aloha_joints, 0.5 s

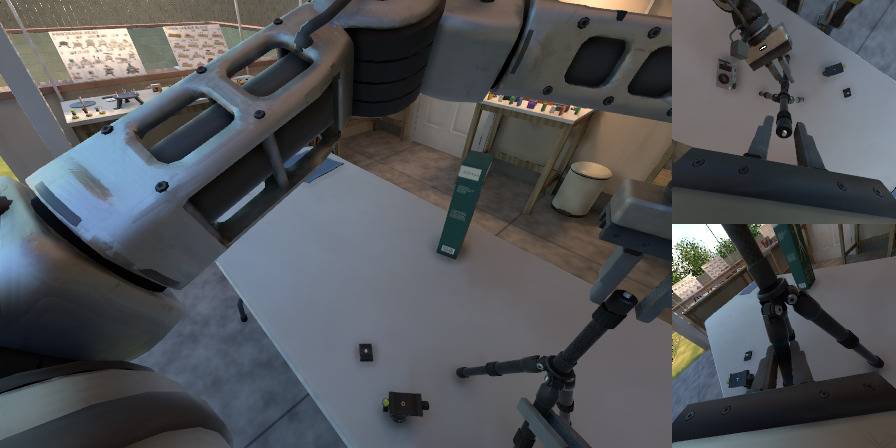R joints 24 51 -68 113 -24 -13 -95, 420 -68 152, 64 69 -34, 65 -72 -25, 18. L joints 112 -3 -106 69 117 -84 69, 456 -67 367, 0 0 -100, -5 100 0, 30. Torso joints 477. Base. Camera 108 53 623, 62 49 -61, 62 -79 0
[1.960, -0.047, -1.843, 1.196, 2.040, -1.466, 1.211, 0.27, 0.416, 0.896, -1.191, 1.967, -0.414, -0.226, -1.666, 0.17, 0.477, 0.000, 0.000, 0.000]

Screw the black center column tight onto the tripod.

[1.992, -0.058, -1.892, 1.194, 2.093, -1.437, 1.572, 0.13, 0.417, 0.896, -1.192, 1.967, -0.414, -0.226, -1.667, 0.14, 0.477, 0.000, 0.000, 0.000]
